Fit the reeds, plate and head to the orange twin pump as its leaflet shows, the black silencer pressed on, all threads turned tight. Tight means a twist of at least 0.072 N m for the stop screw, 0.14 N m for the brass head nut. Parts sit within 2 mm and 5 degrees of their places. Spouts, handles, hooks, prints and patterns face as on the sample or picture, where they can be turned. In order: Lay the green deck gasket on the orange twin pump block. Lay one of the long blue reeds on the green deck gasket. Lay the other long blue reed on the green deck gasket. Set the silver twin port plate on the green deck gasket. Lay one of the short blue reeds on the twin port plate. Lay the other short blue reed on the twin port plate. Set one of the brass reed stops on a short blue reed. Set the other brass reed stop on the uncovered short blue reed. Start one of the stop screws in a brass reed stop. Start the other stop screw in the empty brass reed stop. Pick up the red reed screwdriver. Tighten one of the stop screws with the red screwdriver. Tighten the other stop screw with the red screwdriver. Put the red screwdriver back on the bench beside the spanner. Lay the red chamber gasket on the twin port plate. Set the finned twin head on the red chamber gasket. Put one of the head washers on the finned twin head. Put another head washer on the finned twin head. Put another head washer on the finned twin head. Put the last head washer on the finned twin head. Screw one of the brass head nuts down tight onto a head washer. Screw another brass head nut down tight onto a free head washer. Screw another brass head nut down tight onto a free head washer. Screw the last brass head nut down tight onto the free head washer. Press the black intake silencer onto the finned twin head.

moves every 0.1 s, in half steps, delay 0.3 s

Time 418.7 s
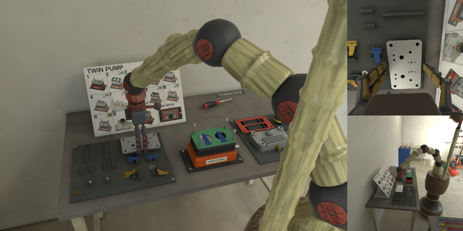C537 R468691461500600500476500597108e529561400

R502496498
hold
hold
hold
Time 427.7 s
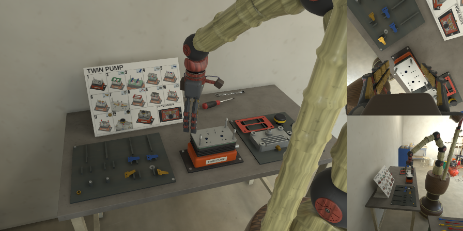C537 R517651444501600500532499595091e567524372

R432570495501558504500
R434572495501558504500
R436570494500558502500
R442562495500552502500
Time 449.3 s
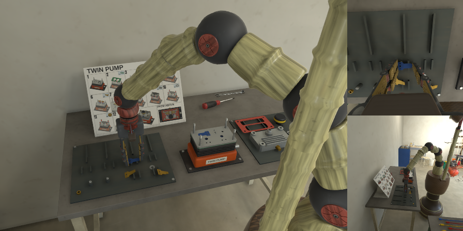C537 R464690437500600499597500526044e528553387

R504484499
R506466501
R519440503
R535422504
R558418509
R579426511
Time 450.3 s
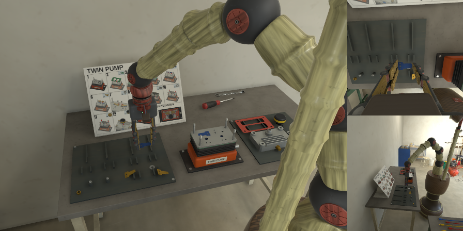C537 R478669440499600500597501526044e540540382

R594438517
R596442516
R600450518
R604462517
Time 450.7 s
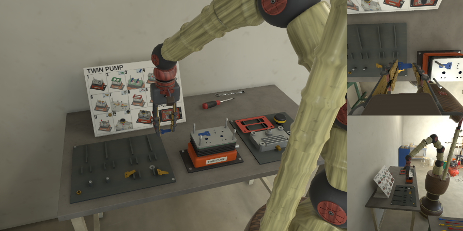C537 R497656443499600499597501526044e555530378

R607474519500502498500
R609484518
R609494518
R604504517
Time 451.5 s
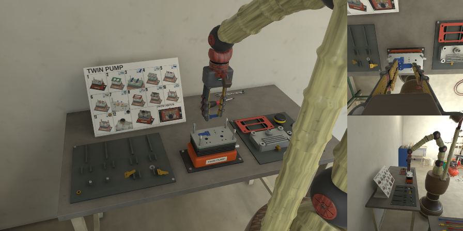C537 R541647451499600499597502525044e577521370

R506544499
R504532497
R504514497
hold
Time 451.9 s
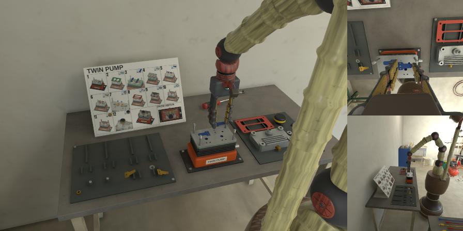C537 R546658452500600499597500525044e577524374

hold
hold
hold
hold
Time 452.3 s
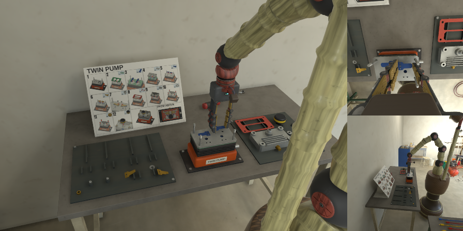C537 R546661452500600499597500525044e576525376

R502498500
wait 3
R501502496
R501508494
hold
hold
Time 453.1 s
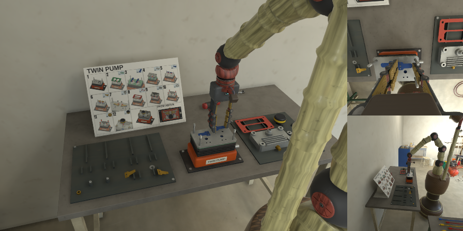C537 R546661452500600499597500525044e576525377

hold
R502498498
R502500498
R502502498
R504504497
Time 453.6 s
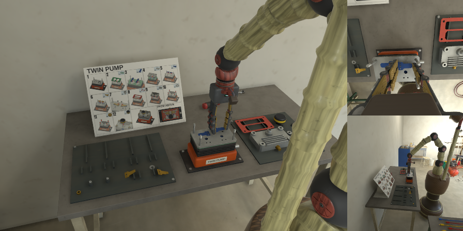C537 R546663451500600499597500525044e576526377

R504506497
R502506498500502500500
R502504498
hold
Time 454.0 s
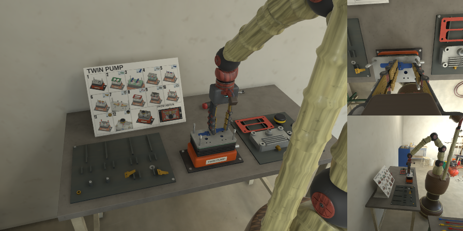C537 R546664451500600499597500525044e576526377

R502496498
hold
hold
hold
hold
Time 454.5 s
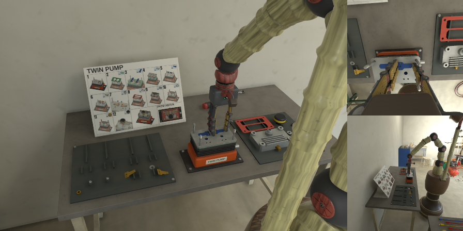C537 R546665451500600499597500524044e575526378

hold
R502498498500500500511
hold
R502496498
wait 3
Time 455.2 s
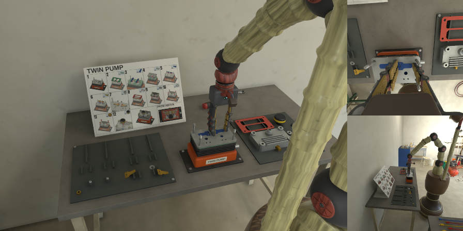C537 R546665451500600499597500524044e575526378

hold
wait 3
R504484499
R502468498
R495442495
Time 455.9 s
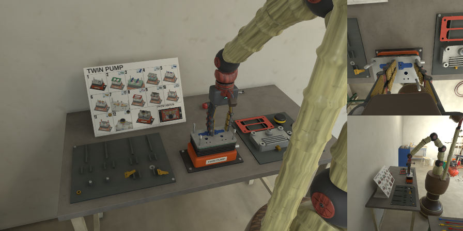C537 R546665451500600499597500524055e575526378

R482428491500496500482
R452436482500478500500
R424460470500458500500
R405482467500452500500
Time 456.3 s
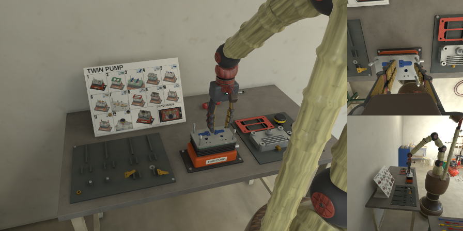C537 R546659451500600499597500524055e577524375

R403496464500452502500
R404510461498452502500
R407516463498452502500
R407526465500450502500
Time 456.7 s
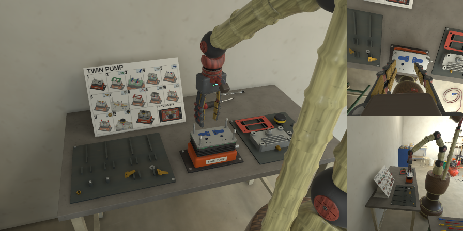C537 R531649446501600500588499548054e573522370

R409534465500450502500
R411542464498452502500
R413548466498454502500
R415550467500454502500
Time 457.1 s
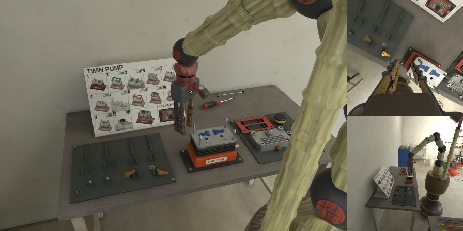C537 R510653438501600500565499576037e564525371

R415550467500452502500
R415548466498452502500
R415550466499452504500
R415550467501452504500
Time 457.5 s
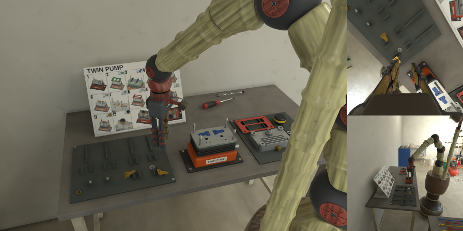C537 R490663431502600500535500594037e551531374

R418550469500454502500
R429548473500460502500
R444546479500466502500
R469536487500480502500
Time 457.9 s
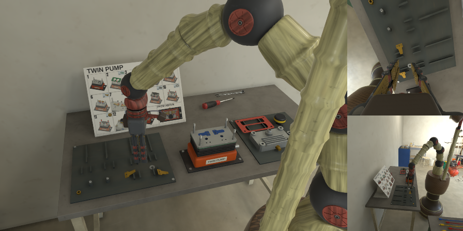C537 R471674424501600500499500600037e537539376

R489526494
R500512498
hold
hold
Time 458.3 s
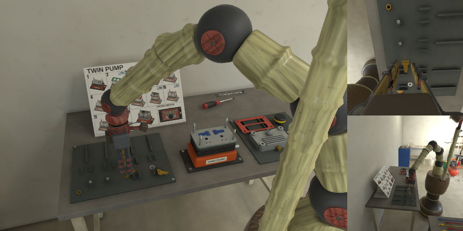C537 R458685420502600500475501597037e527548377

hold
R502504500
R502510500
R502514500
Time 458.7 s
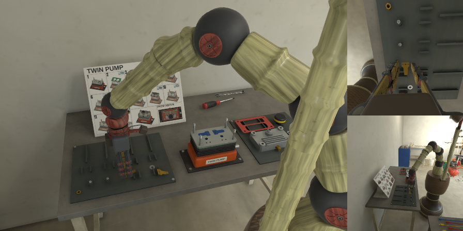C537 R458686420501600500475500597037e526549377

R502514500
R502512498
R502510498
hold
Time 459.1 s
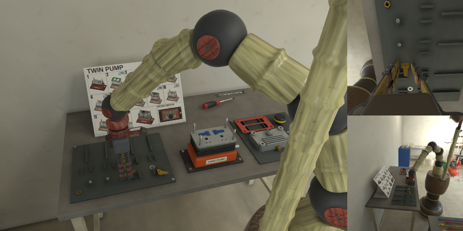C537 R458689420501600500475500597037e525550378

hold
hold
R502500500500500500485
hold
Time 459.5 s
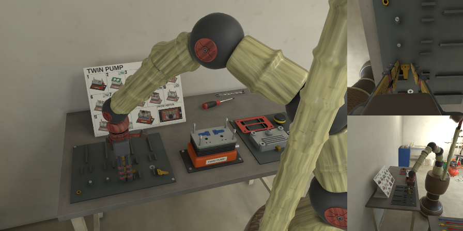C537 R458691420501600500475500597037e524552378

hold
hold
hold
R504500497
hold
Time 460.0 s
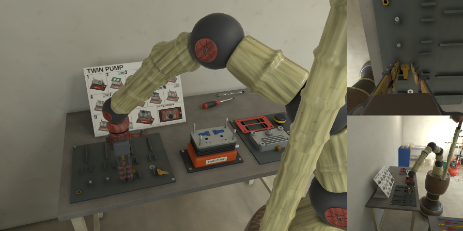C537 R458691420501600500475501597037e524552379

hold
R504498497500500500495
hold
hold
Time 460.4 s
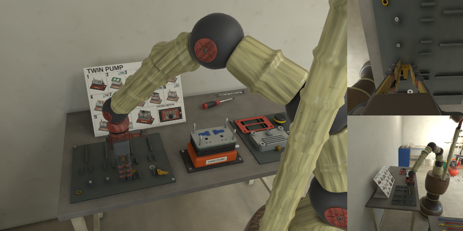C537 R458691420501600500475500597026e524552379

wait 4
R504486497
R508470499500502500500
R517450503500514502500
R530440509500530500500
R543444515500548498500
R552454520500562498500
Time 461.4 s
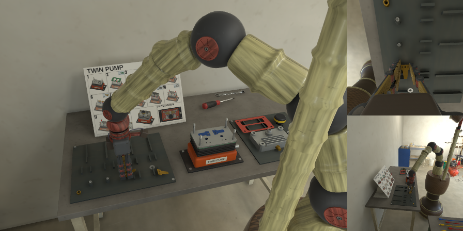C537 R458690420501600500475501597026e526550378

R558462521502568498500
R562462522502568498500
R562462520502568498500
R562462520502568498500
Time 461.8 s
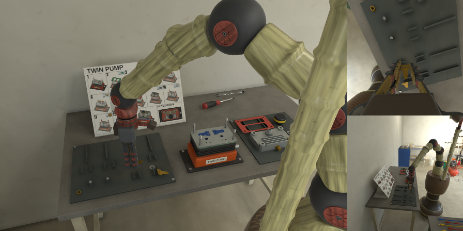C537 R467678423501600500509500600026e534542377

R562462520502568498500
R562462522502568498500
R562462522502568498500
R561462522502570500500
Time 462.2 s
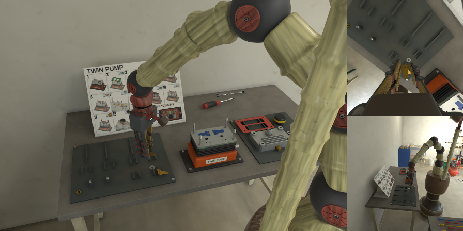C537 R480671428502600500557499582026e543536376

R562462520502570500500
R562460520502568498500
R562462520502568498500
R561462522504568497500
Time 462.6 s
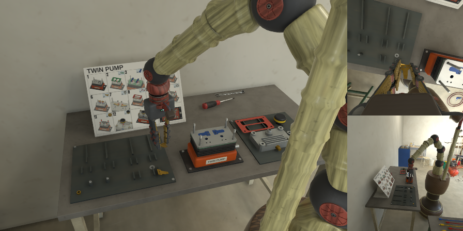C537 R491664432502600500587498549026e552531374

R562462522504568497500
R562462520502568498500
R562466522502568500500
R564474522504570499500
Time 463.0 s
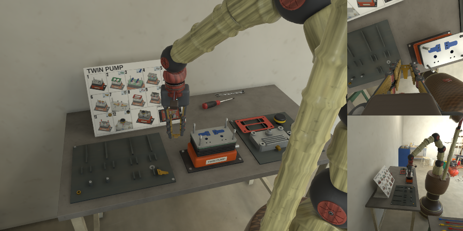C537 R504657437503600500600497499026e561526372

R567482523504570497500
R569492523504568497500
R562506522504568497500
R554522517504566499500
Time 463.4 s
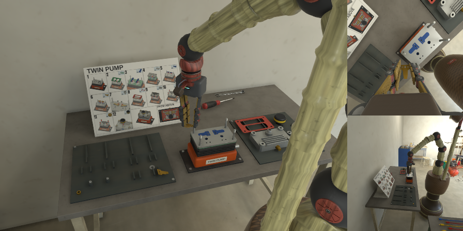C537 R519649443504600500583497444026e568523370

R540540511504556499500
R525548506504544499500
R512544502504524499500
R506532499502508500500
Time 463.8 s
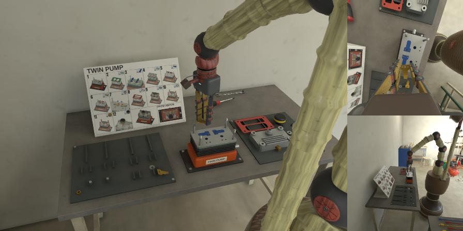C537 R531650447505600500549498413026e572523372

R504514497
hold
hold
hold
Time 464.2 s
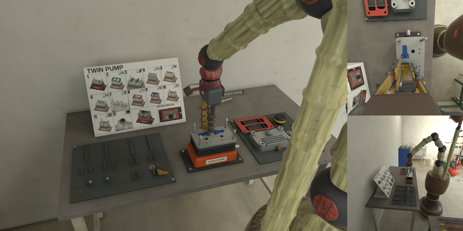C537 R536661449506600501524499403026e571526376

R502502500
R502506500
R502508500
R502506498
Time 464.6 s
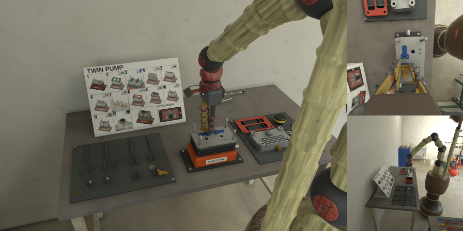C537 R536661449506600501524499403026e571526376

R502506498
R502506498
hold
hold
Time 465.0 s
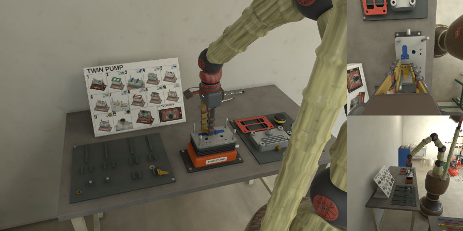C537 R536663449506600501525499403026e570527377

hold
hold
hold
hold
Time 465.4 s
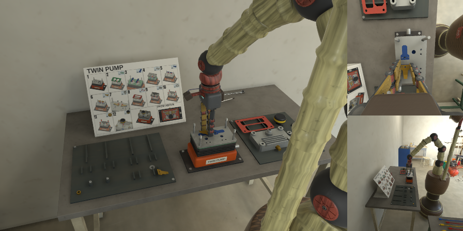C537 R536665449505600501525499403026e570527377

hold
hold
hold
hold
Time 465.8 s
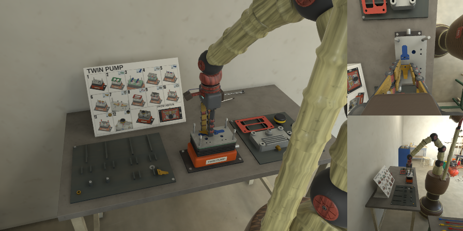C537 R536665449506600501525499403026e570527377

hold
hold
hold
hold
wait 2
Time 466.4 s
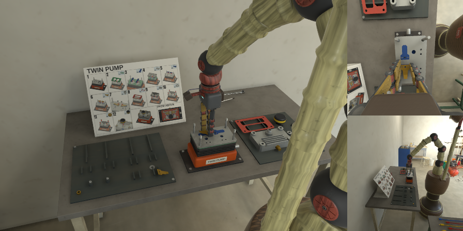C537 R536665449506600501525499403026e570527377

hold
R502496498500500500510
hold
R502496500
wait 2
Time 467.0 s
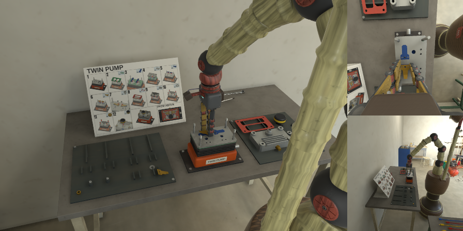C537 R536665449506600501525499403026e570527377

hold
hold
hold
hold
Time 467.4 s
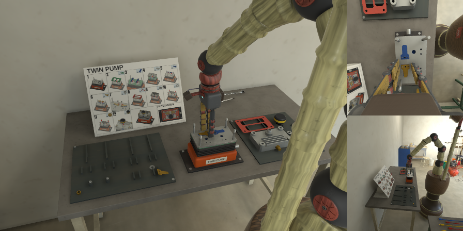C537 R536664449506600501525499403036e570527378

hold
hold
hold
hold
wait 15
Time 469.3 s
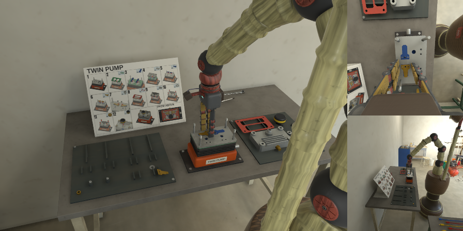C537 R536664449506600501525499403036e570527378

hold
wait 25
R502484498
R501470496
R495446493500500502500
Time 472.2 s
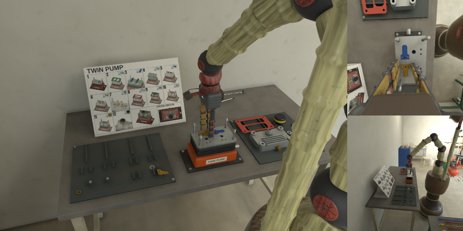C537 R536664449506600501525499403036e570527378

R483430485499500506500
R459430472498500511500
R438446458496500511500
R425478450496500511500
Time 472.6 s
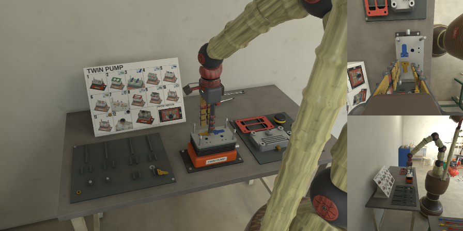C537 R535657448505600501525500403036e572525374

R420510448496500513500
R427542451494500515500
R434562454494498515500
R440574457496500515500
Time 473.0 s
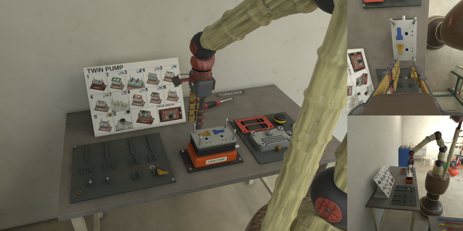C537 R520648439497600499525500403036e572522367

R440574459496500515500
R442576459496500515500
R443574461498500514500
R452570465498500512500
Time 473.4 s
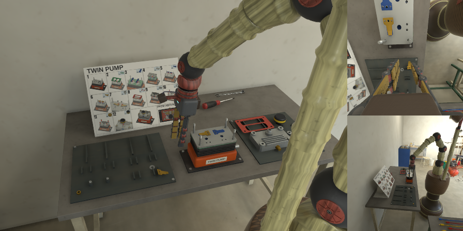C537 R506662430487599496525499403036e566525369

R463560474498500511500
R481546483
R495532493
R502516498
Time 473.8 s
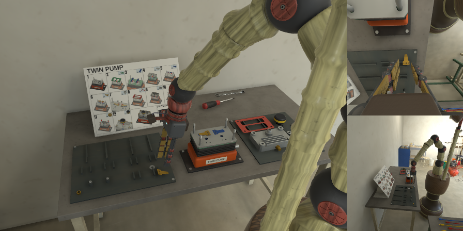C537 R494678423479598494526499403036e558532374

hold
R502496498
hold
R502498498
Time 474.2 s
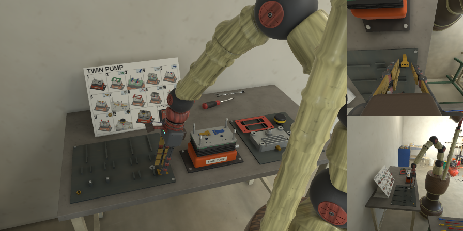C537 R492684421477597493525499403036e554536377

R498506500
R496514499
R495518497
R495516497
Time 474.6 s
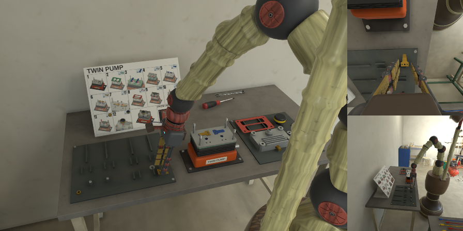C537 R492684421477597494525500403036e554536377

R500510498
hold
hold
R502496498500502500486
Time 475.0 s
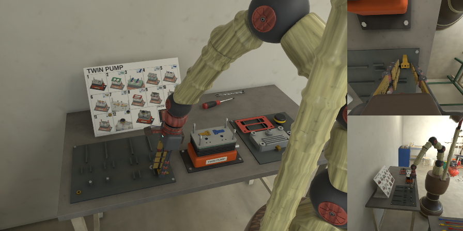C537 R490688421477597493525499403036e552538379

R502496498
hold
hold
hold
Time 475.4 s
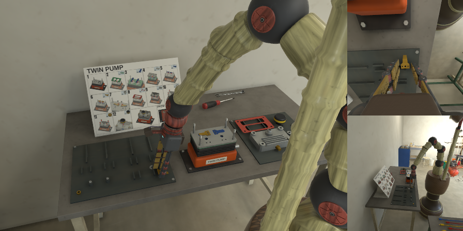C537 R490689421477597494525499403036e551538379

hold
hold
hold
R502496500500500500495
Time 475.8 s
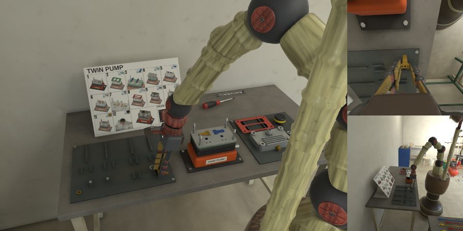C537 R490689421477597494525499403027e551538379

hold
hold
hold
hold
hold
